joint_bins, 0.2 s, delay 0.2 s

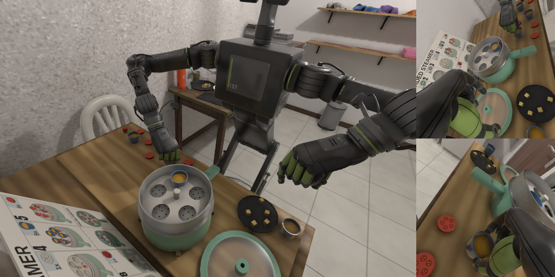R joints 72 50 -88 110 90 -48 -26, 412 -99 879, 0 0 -100, 17 98 0, 27, tips 15 17 124, 15 75 125, 7 44 65, -10 41 58, -21 41 52. L joints 93 82 -78 110 114 -71 -32, 409 313 1068, 1 0 -100, -50 86 -1, 39, tips 15 -10 124, 15 -84 125, 6 -43 74, -10 -40 66, -21 -39 59. Torso joints 426. Base. Camera 772 302 1378, -67 -45 -59, -60 80 8

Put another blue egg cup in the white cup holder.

145 127 138 130 143 112 135 32 128 128 128 128 128 128 128 129 127 128 128 128 128 128 128 127 128 128 128 128 129 128 103 128 128 128 128 128 128 128 128 128 128 128 128 128 128 128 129 128 128 128
